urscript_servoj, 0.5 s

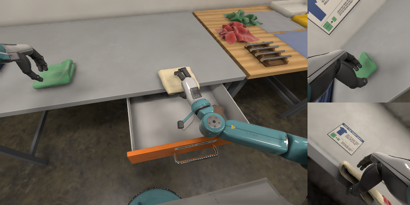R joints 28 51 -55 122 -59 -53 99, 549 -196 837, 84 9 -54, 54 5 84, 70, tips 15 2 125, 21 87 126, 4 87 126. L joints 59 38 -20 103 37 -93 23, 617 306 923, 7 0 -100, -100 1 -7, 36, tips 15 -22 124, 21 -72 125, 4 -72 126. Torso joints 200. Base. Head -12 54. Camera 187 -15 1242, 57 -12 -81, -20 -98 0
servoj([0.4920, 0.8829, -0.9649, 2.1220, -1.0243, -0.9298, 1.7234]) # right
rq_move(68) # right
set_thumb([0.015, 0.002, 0.125]) # right
set_index([0.021, 0.087, 0.126]) # right
set_middle([0.004, 0.087, 0.126]) # right
servoj([1.0289, 0.6630, -0.3532, 1.7954, 0.6519, -1.6155, 0.4082]) # left
rq_move(160) # left
set_thumb([0.015, -0.022, 0.124]) # left
set_index([0.021, -0.072, 0.125]) # left
set_middle([0.004, -0.072, 0.126]) # left
set_torso([0.200])
set_base([0.000, 0.000, 0.0000])
set_head([-0.2024, 0.9499])

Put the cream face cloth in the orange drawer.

servoj([0.4733, 0.8884, -0.9596, 2.1342, -1.0767, -0.9394, 1.7462]) # right
rq_move(100) # right
set_thumb([0.015, 0.005, 0.125]) # right
set_index([0.021, 0.078, 0.126]) # right
set_middle([0.004, 0.077, 0.126]) # right
rq_move(159) # left
set_thumb([0.016, -0.021, 0.124]) # left
set_index([0.021, -0.073, 0.125]) # left
set_middle([0.004, -0.073, 0.125]) # left
set_head([-0.2009, 0.9491])
